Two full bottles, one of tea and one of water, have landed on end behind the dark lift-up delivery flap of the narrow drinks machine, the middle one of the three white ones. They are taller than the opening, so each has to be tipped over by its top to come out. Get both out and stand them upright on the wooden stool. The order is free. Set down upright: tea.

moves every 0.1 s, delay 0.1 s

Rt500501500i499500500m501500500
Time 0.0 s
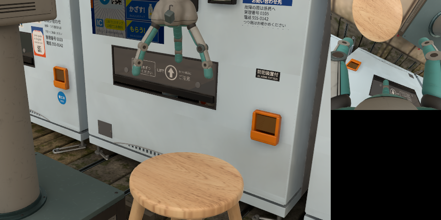C520 R504565501500600500421500562185t500394679i591553679m409553679e444406509

R499502504500502499500t500512500i490494500m510494500
R497506511501506496500
R496510517502509494500t500511499i491495499m509495499
R496511520502511494500t500507499i491495499m509495499
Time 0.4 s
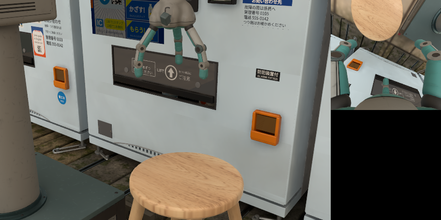C520 R504567504504600501425502566170t500405679i582547679m418547679e444406510

R495512522503512494500t500506500i491495500m509495500
R494514524504513493500t500506500i490494500m510494500
R494515526505514492500t500506500i489494500m511494500
R494516527507515492500t500507500i490494500m510494500
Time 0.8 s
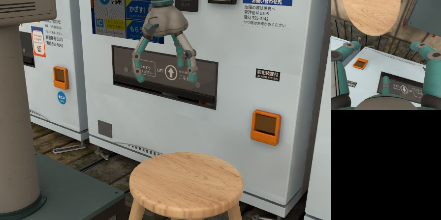C520 R502572514514599504440506580148t500413679i571541679m429541679e443407515

R494515526507514493500t500507500i490494500m510494500
R495513522506512495500t500508500i490494500m510494500
R495511521506511495500t500508500i490494500m510494500
R494513524508512495500t500509500i491495500m509495500
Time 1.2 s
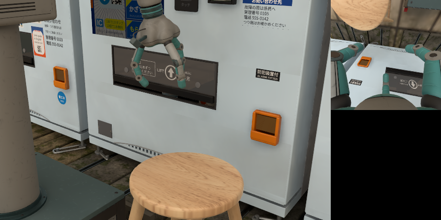C520 R500579524524597509457502590124t500422679i559534679m441534679e444410521

R493516530511514494500t500509500i496497500m504497500
R493518534513515494500t500509500i497498500m503498500
R492520534515514495500t500510500
R493520534517512496500t500503500i494497499m506497499
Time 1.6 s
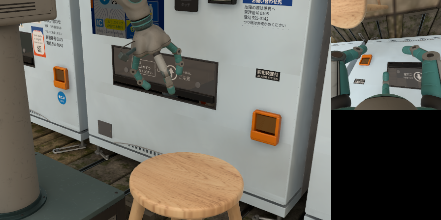C520 R498586538535592518478490597107t500433679i553530679m447530679e444417528

R493521534518511497500t500511499i482490497m518490497
R493521535520511498500t500504500i495497500m505497500
R492521535522511500500t500503500i504503501m496503501
R493521534524511502500
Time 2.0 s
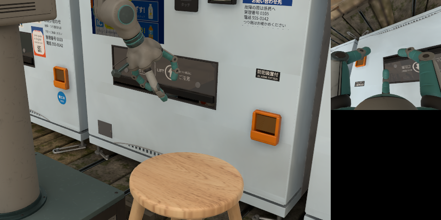C520 R495595553543583535494464593085t500442678i543525678m457525678e447429536

R493521534525510504500e514540512
R492521534526509506500t500499500i503501500
R493520533527508507500
R493520532527507508500m499500500
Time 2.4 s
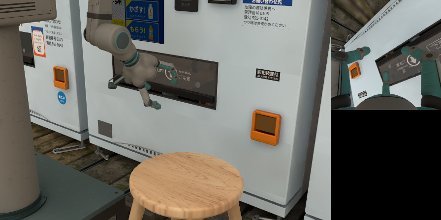C520 R492603568545570556511433574099t500441679i551530679m449530679e451445542

R493520531528505510500
R494519530528504511500
R494519528528503511500
R495519528527501510500
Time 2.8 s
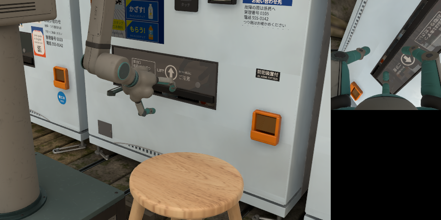C520 R490611582542549576528413540100t500440679i552530679m448530679e455467543

R495518526526499510500
R495516524525497510500
R496515521523496509500e488556487
R496513519521496507500e481554485
